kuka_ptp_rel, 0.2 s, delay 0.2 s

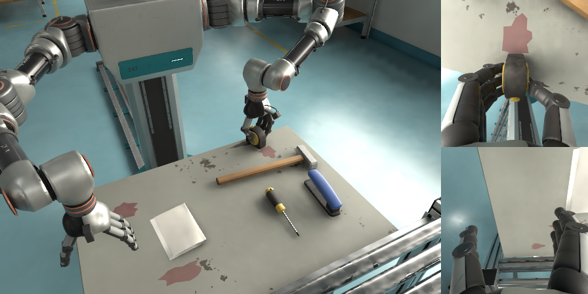R joints 88 33 -90 52 -92 89 108, 701 -304 108, 0 -3 -100, -2 100 -3, 126, tips 0 -76 145, 23 74 146, 0 74 147, -23 74 147. L joints 101 54 -120 122 -95 69 -8, 398 251 45, 0 0 -100, 26 -96 0, 27, tips 0 24 144, 23 -22 147, 0 -21 146, -23 -19 146. Torso joints 560. Base. Camera 1218 -192 762, -72 27 -64, 38 92 -4

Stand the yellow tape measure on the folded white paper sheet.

R: PTP_REL {A1 -0.14, A2 0.01, A3 -0.02, A4 -0.05, A5 -0.01, A6 -0.15, A7 -0.05}
L: PTP_REL {A1 1.98, A2 -0.41, A3 0.02, A4 0.23, A5 1.89, A6 0.75, A7 -0.05}
L: GRIP(11.7)
SET_torso({t1 1.5})
